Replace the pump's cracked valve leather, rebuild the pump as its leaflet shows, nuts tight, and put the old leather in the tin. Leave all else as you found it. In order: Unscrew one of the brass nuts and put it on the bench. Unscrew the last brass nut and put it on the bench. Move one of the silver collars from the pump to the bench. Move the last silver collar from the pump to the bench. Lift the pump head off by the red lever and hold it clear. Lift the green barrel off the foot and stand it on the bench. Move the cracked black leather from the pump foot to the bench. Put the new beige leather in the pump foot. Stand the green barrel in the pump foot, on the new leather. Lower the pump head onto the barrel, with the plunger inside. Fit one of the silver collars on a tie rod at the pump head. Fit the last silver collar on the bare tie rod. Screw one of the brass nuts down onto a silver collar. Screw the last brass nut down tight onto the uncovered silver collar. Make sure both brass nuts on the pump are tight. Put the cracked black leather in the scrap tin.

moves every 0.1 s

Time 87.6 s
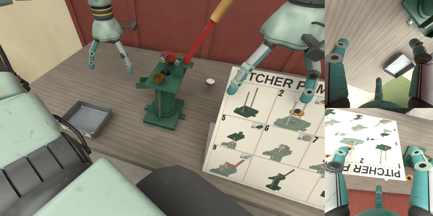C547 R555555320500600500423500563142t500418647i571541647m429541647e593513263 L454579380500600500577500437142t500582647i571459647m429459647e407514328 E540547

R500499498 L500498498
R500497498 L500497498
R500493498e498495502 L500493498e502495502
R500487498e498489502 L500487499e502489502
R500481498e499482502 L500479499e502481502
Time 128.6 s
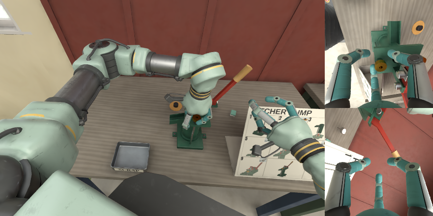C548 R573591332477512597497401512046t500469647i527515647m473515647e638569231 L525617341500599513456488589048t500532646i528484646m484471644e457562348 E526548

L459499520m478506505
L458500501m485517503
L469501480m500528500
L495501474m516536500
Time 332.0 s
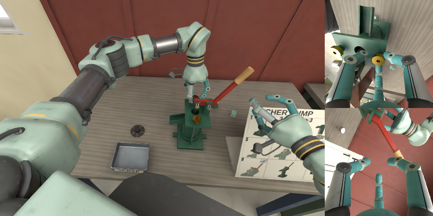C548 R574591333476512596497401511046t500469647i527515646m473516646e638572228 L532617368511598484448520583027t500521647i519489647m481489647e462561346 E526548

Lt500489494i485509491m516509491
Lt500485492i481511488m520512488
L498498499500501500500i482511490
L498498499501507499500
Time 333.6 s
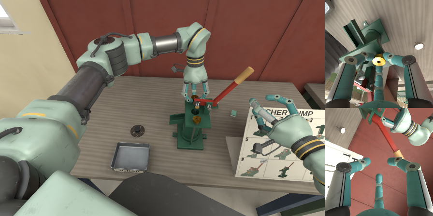C548 R574591333476512596497401511046t500469647i527515646m473516646e638572228 L532618367511598484505515599022t500519645i515489645m483491646e461559346 E526548

L499497499500501500500
hold
hold
hold
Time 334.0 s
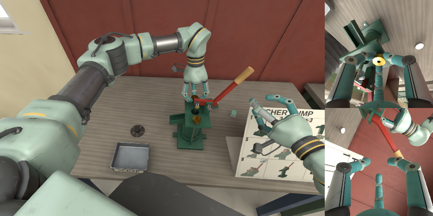C548 R574591333476512596497401511046t500469647i527515646m473516646e638572228 L532617367510598484505516599022t500519645i516490645m483491646e462558346 E526548

Li480517486m527514482
hold
L499497500
L499496500
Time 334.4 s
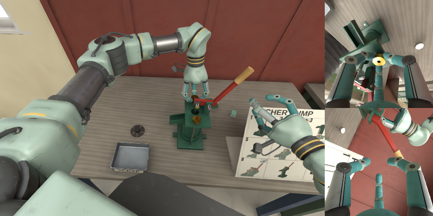C548 R574591333476512596497401511046t500469647i527515646m473516646e638572228 L532617367510598484506516599022t500520645i516490645m483491646e462558346 E526548

hold
hold
L499496500499493500500t500490495i489509494m515507492
L498496500498486501500t500499500i499500500m500501500
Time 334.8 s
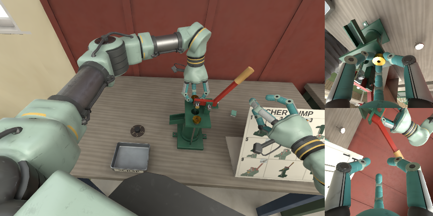C548 R574591333476512596497401511046t500469647i527515646m473516646e638572228 L532617367511598484502516599023t500520646i517490645m483490646e462558346 E526548

L498497500498480503500t500501500i501499500m499500500
L498497500498479504500i499499500
L499498499499480505500t500502499i500499499m499501499
L499499499500483507500t500503500i501499500m498500499
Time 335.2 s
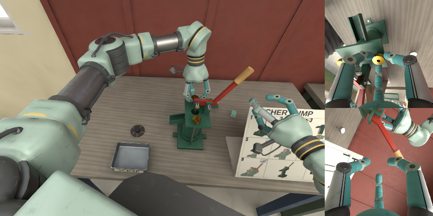C548 R574591333476512596497401511046t500469647i527515646m473516646e638573228 L532617368510598484481518596027t500521646i518489646m481488647e462559346 E526548

L499500499501485508500t500511500i509495500m491496499
L499501498501486509500t500509501i510495501m490494500
L498502498500486509500i507496501m493496500
L496502497500487508500
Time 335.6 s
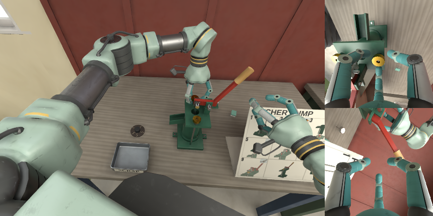C548 R574591333476512596497401511046t500469647i527515646m473516646e638573228 L532617368503599486462514592046t500531646i527485646m472484646e466557346 E526548

L485501491500491506500
L472500484i501500500m501500500
L456499486t500501500
L450499495m502501500
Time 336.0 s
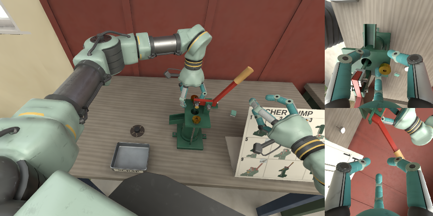C548 R574591333476512596497401511046t500469647i527515646m473516646e637573228 L525618364499599486455512588051t500531646i527484646m469480647e459557347 E526548

L460499517m504505499
L482499532m502505499
L514500529
L537500513m500501500
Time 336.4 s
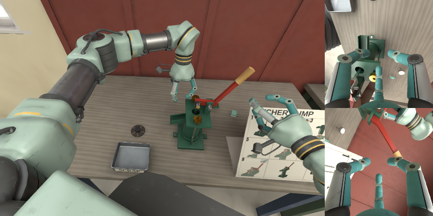C548 R574591333476512596497401511046t500469647i527515646m473516646e638573228 L519618372499599485454513588047t500532646i528484646m473485646e456556347 E526548

L542499492
L532498479m499498501
L509498472
L489498471m498494501
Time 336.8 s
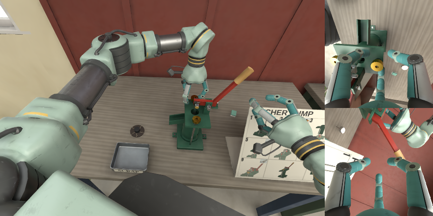C548 R574591333476512596497401511046t500469647i527515646m473516646e637572227 L528618368499599486454512588049t500532646i528484646m468490647e464556345 E526548

L466498480m503495500
L454498494m508497499
L461498516m512500498
L480499533m511505498
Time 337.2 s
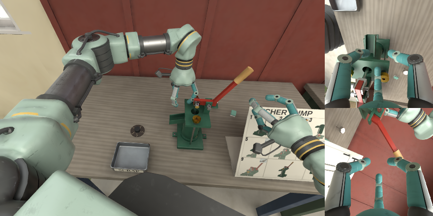C548 R574591333476512596497401511046t500469647i527515646m473516646e638573228 L516618367499599486455512588049t500532646i528484646m473479647e452557347 E526548

L513500530m506504499
L536500514500500500500t500497500i497501500m503505500
L541498496500498497500t500497499i496502499m502505499
L533496487499495494500t500489497i486508495m507506496
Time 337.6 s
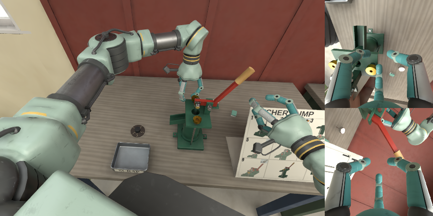C548 R574591333476512596497401512046t500469647i527515646m473516646e637572227 L526618372501599485454513588039t500530646i525486646m478490645e462556346 E526548

L521495484498492492500t500482493i477513489m518510490
L515494484498492492500t500479491i474515486m523510487
L510495486498495494500t500507503i509495504m490490505
L507495490499497496500i514488507m485481509e502509499
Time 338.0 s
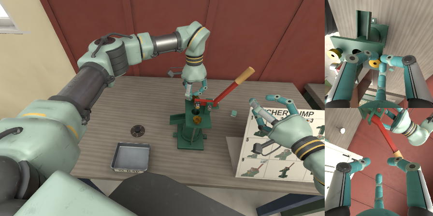C549 R574591333476512596497401511046t500469647i527515646m473516646e638572227 L531617369509598484448518583011t500513640i514499640m487504638e462559346 E526548

Li517485508m482475511
Li510488504m487477506
L501499497i501497501m498495501
Li496501499m504504498
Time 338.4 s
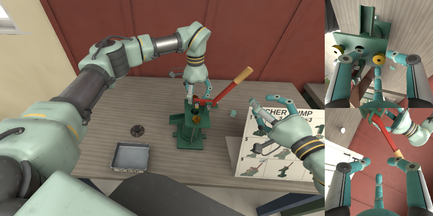C548 R574591333476512596497401511046t500469647i527515646m473516646e637573228 L532617368511598484447519583049t500528646i528483648m470479649e461561346 E526548

Lm506507498
hold
hold
L498499499
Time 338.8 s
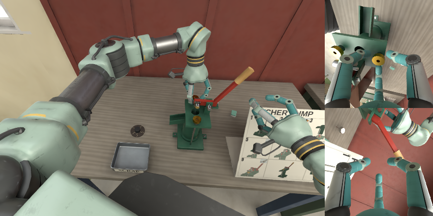C548 R574591333476512596497401511046t500469647i527515646m473516646e638573228 L532617367511598484447520583042t500528646i525485647m475485647e462561346 E526548

hold
L498500499
hold
hold
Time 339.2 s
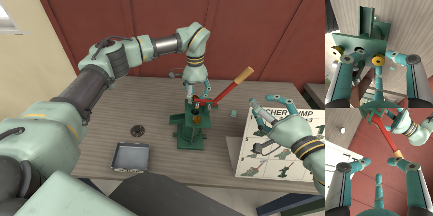C548 R574591333476512596497401511046t500469647i527515646m473516646e638573228 L532617368511598484447520583042t500528646i525485647m475485647e462561346 E526548

hold
Lt500496500i496503499m504503499
Lt500490500i495503499m505503499
Lt500493501i495503500m505503500
Lt500495500i496502500m504502500
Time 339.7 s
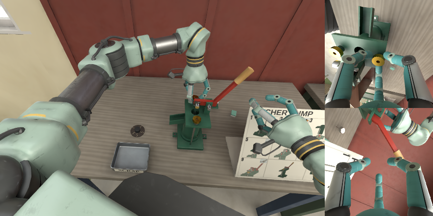C548 R574591333476512596497401511046t500469647i527515646m473516646e638573228 L532617368511598484447520583029t500521647i520488647m479488647e462561346 E526548

Lt500497500i496502500m504502500
Lt500499500i498501500m502501500
Lt500491496i491506495m510506495
Lt500485493i482510490m518511490
L499498499500501499500t500480489i477514485m524514485
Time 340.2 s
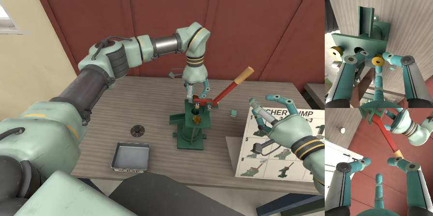C548 R574591333476512596497401511046t500469647i527515646m473516646e638573228 L532618368511598484447520583023t500518646i517490645m482489646e462561346 E526548

L499498499501507498500i477513486m524514485
L499498499502514497500
L499497498502519497500
L500497498502520497500t500481490i477513485m526514483
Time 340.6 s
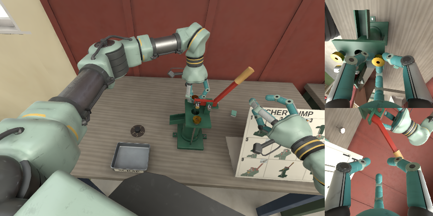C548 R574591333476512596497401511046t500469647i527515646m473516646e638573228 L532618368511598484461519590022t500517645i515490645m481491646e461561346 E526548

L500497499502520497500i477515485m528514483
L500497499502520496500t500480489i478515485m528513482
L500497498502521496500
L500497498502521496500
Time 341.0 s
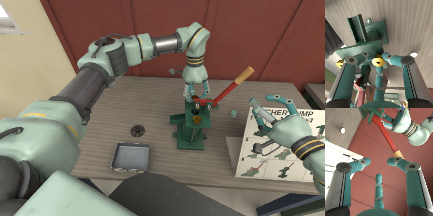C548 R574591333476512596497401511046t500469647i527515646m473516646e638573228 L532618368511598483484518597022t500517645i515490645m480491646e462559346 E526548

L500497498503521496500
L500497498503519496500
L500497498502514497500
Li480515486m529512482
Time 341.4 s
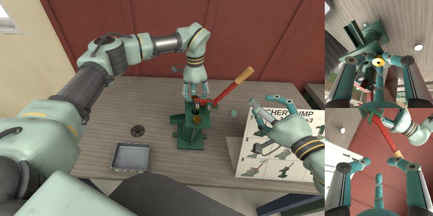C548 R574591333476512596497401511046t500469647i527515646m473516646e638573227 L532618368511598484503516599022t500517645i514489645m480491646e461559346 E526548

L500497498
hold
hold
L500497498500498500500t500490495i490508494m516506492
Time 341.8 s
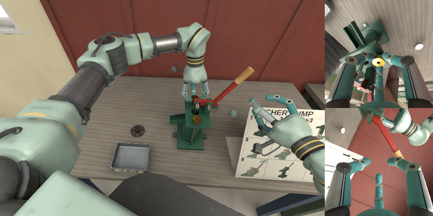C548 R574591333476512596497401511046t500469647i527515646m473516646e638573227 L532618368511598484506515599022t500517645i515490645m480491646e462558346 E526548

L500497498499496500500t500499500i499500500m500501500
L500497498499495500500t500501500i501499500m499500500
L500497498499493500500t500502500i502499500m498499500
L499498498499487502500t500503499i502498499m497498499
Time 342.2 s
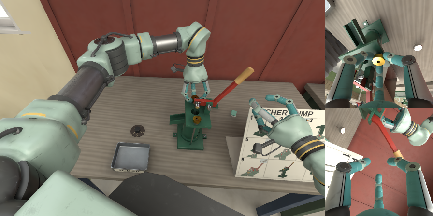C548 R574591333476512596497401511046t500469647i527515646m473516646e638573228 L532617368511598484501516599027t500520646i517489645m478490647e462558346 E526548

L499499498498479503500
L499500499497472505500m499500500
L499500499496469505500t500498501i500501502m504500501
L499499499496469505500i501502502m504500501
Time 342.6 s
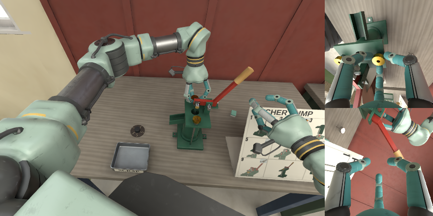C548 R574591333476512596497401511046t500469647i527515646m473516646e638573228 L532617368511598484468519593029t500521646i519487646m478489647e462559346 E526548

L498499499497472504500t500497501i500502502m505500500
L498499499498480503500t500501500i497503500m505502500
Lt500495498i494504497m507504497
Lt500489495i488507493m513508493
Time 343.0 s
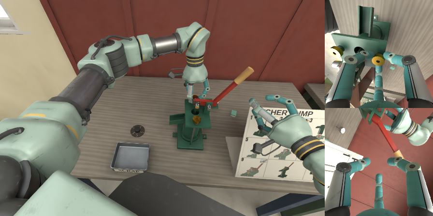C548 R574591333476512596497401511046t500469647i527515646m473516646e638573228 L532617368511598484448520583026t500521647i518490646m481489647e461560346 E526548

L499499499500501500500t500484493i483509491m518510490
L499498499501507499500i483510490m518511489
L498498498501513498500t500485493
L498498498502518497500t500486493
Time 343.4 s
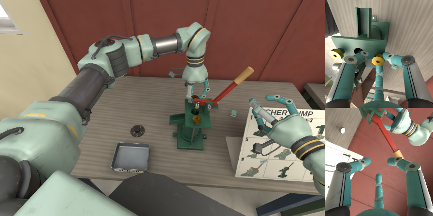C548 R574591333476512596497401511046t500469647i527515646m473516646e638573228 L532618368511598484455519587023t500519646i516489645m482491646e461560346 E526548

L498498498502520496500m518509490
L499498499502521496500t500485493i483512490m521508489
L499498499502521496500t500483492i482515488m524509487
L499498499502521497500t500481490i480517486m527509484
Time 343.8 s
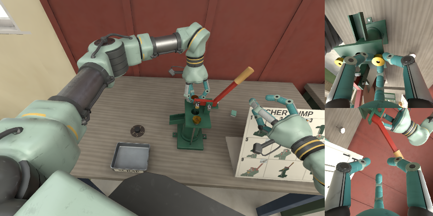C548 R574591333476512596497401511046t500469647i527515646m473516646e638573228 L532618368511598484478519596022t500518645i515488645m481493646e461559346 E526548

L499497498503520497500i479519485m529509483
L498497498503520496500t500481490
L498497498502519496500i480519485m529508483
L498497498501514497500
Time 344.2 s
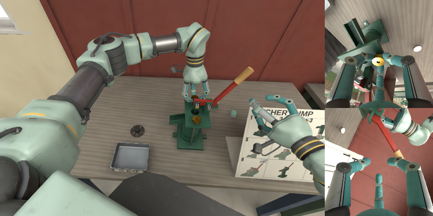C548 R574591333476512596497401511046t500469647i527515646m473516646e637573227 L532618367511598484501516599022t500518645i514488645m481494646e461558346 E526548

Li481520485m530506483
hold
hold
L498497498500499500500t500485493i484513490m522508488
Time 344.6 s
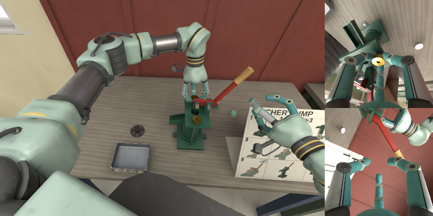C548 R574591333476512596497401511046t500469647i527515646m473516646e637573227 L532618367511598484505516599022t500518645i515488645m481494646e461558346 E526548

L498497498500497500500t500495498i495506497m509502497
L498498498499495500500t500501500i500499500m499500500
L498498499499493501500t500502500i502499500m498499500
L498498499498487502500t500502499i503498500m498498499
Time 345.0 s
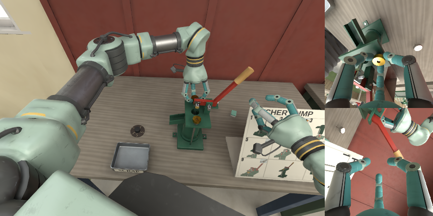C548 R574591333476512596497401511046t500469647i527515646m473516646e638573228 L532617367511598484499517599027t500521646i516487645m478493646e461558346 E526548

L499498499498479503500t500502499m498498499
L499499499497472504500
L499499499497469505500t500498501i500503501m505498501
L499499499496469505500m505498501
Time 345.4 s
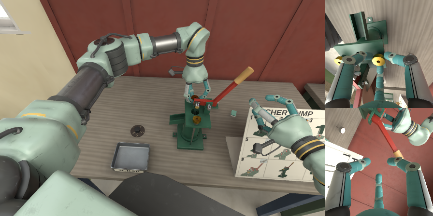C548 R574591333476512596497401511046t500469647i527515646m473516646e638573228 L532617368511598484472519594030t500522646i518486645m477491646e461559346 E526548

L499499499497472505500t500497501
L499499499498480503500t500499500i501501500m501499500
L499499499499490502500t500491496i488506494m512507494
Lt500482491i477512486m523515486
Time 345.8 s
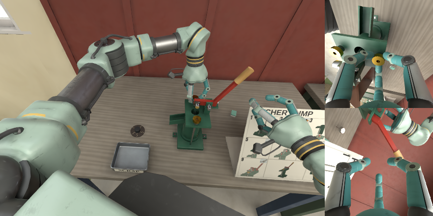C548 R574591333476512596497401511046t500469647i527515646m473516646e638573228 L532617368511598484448520583024t500519646i518490646m482489646e461560346 E526548

L499499499500501500500t500476486i469516479m529519478
L499498499501507499500t500478487i470515480m528519479
L499498499502513497500i471513481
L499498499502518497500t500479488
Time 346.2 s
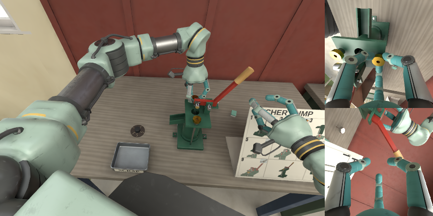C548 R574591333476512596497401511046t500469647i527515646m473516646e638573228 L532618368511598484455519587022t500518645i516490645m482491646e462560346 E526548

L499498499502520496500
L500498499502521496500m529517480
L500498499502521496500
L500497499502521496500i476517482m532514479
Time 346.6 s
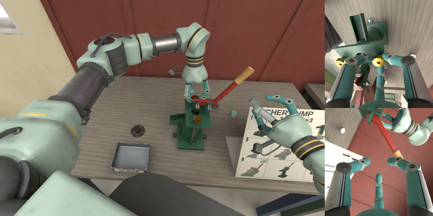C548 R574591333476512596497401511046t500469647i527515646m473516646e638573228 L532618368511598484478518596022t500517645i512487644m478494646e462559346 E526548

L501497499502521496500
L501497499503521496500i479519483m534511479
L501497499503520496500
L501497498502514497500
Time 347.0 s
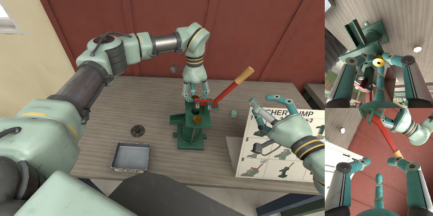C548 R574591333476512596497401511046t500469647i527515646m473516646e638573228 L532618368511598484501516599022t500517645i511487644m478494646e461558346 E526548

Li480520484m535510479
hold
L502497498500502500500
Lt499480489i482521484m537509478
